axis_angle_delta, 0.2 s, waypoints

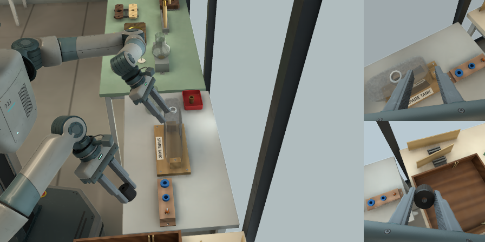R 598 -323 363, 52 -8 -85, -27 -96 -8, 40. L 637 109 275, 56 -7 -82, -13 -99 -1, 47. Camera 824 -951 1272, -8 72 -69, 99 12 1

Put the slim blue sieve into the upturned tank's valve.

right position: 0.0 0.0 0.0; rotation: 0.54 -0.79 0.29 0.1; gripper: 2.8
left position: 0.0 -6.8 -0.6; rotation: -0.10 -0.01 -1.00 4.5
